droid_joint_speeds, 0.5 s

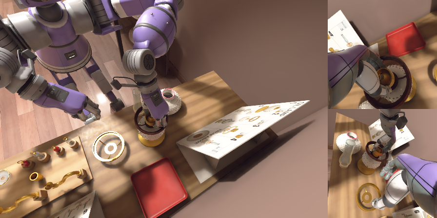R joints 132 56 -75 127 -91 72 -150, 451 -97 232, 0 0 -100, 72 69 0, 60, tips 15 9 124, 24 84 125, 7 84 125, -10 40 66. L joints 150 32 -114 101 84 -68 74, 569 83 166, -17 -2 -99, -98 -6 17, 42, tips 15 -17 124, 24 -75 125, 7 -75 125, -10 -42 56. Torso joints 309. Camera 778 -81 672, -36 38 -85, 65 76 7

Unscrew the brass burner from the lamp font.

[0.00, 0.00, 0.00, 0.00, 0.00, 0.00, 0.00, 0.37, 0.000, 0.000, 0.000, 0.000, 0.000, 0.000, 0.000, 0.000, 0.000, 0.000, 0.000, 0.000, -0.01, -0.48, -0.09, -0.48, 0.44, -0.79, 1.81, 0.71, 0.003, 0.001, 0.000, 0.000, 0.000, 0.000, 0.000, 0.000, 0.000, 0.000, -0.003, -0.002, -0.001]
